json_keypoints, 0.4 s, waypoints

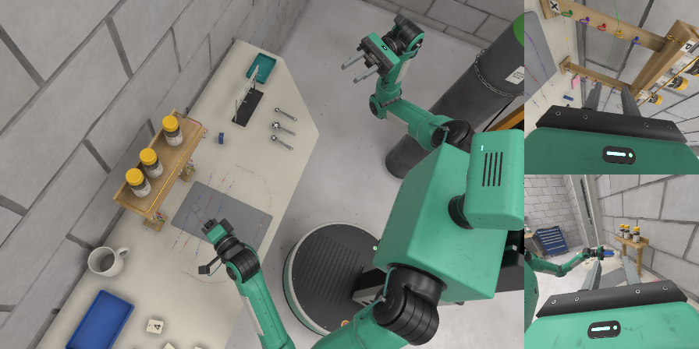R 430 -246 1305, 44 90 -7, 90 -43 7, 40. L 645 231 1061, 91 -38 -14, 19 9 98, 37. Base. Camera 425 449 2044, 10 -38 -92, -89 -45 9
{"right": {"points": [377.5, -353.4, 1313.9, 402.9, -232.8, 1302.7, 456.8, -258.7, 1307.2]}, "left": {"points": [534.9, 276.2, 1077.9, 650.0, 233.1, 1088.9, 639.4, 228.2, 1033.2]}, "base": [0.0, 0.0, 0.000]}

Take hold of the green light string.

{"right": {"points": [378.0, -353.1, 1313.6, 405.5, -233.5, 1302.8, 455.0, -257.2, 1306.9]}, "left": {"points": [545.8, 260.6, 1062.2, 661.2, 219.9, 1077.8, 654.4, 218.9, 1021.2]}, "base": [-0.2, -0.2, 0.000]}
